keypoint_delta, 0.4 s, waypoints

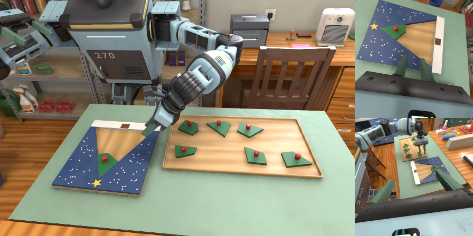R -476 250 788, 82 51 -26, -22 -13 -97, 110. L -117 491 588, -64 76 10, 16 0 99, 32. Base. Camera 593, -3 61 79, 100 4 0

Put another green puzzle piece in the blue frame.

R500500500 L651498580493504475510504474 B500500500
